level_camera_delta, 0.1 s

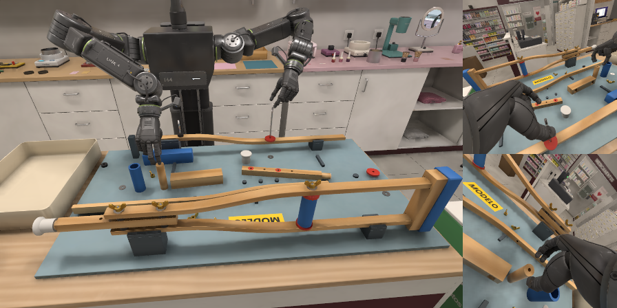R -220 419 620, -1 100 1, 7 1 -100, 36, tips 13 15 104, 20 64 105, 6 63 105, -9 34 55, -18 33 50. L 142 339 832, -50 86 -4, -7 0 100, 32, tips 13 -8 105, 13 -69 105, 5 -37 62, -8 -34 55, -18 -33 50. Base. Camera 551, -1 55 83, 100 1 0

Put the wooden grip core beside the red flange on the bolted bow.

R500501500499500500499t500500500m500500500l500500500 L500500500500500500501t500500500i500501500m500500500r500500500l500500500 B500500500
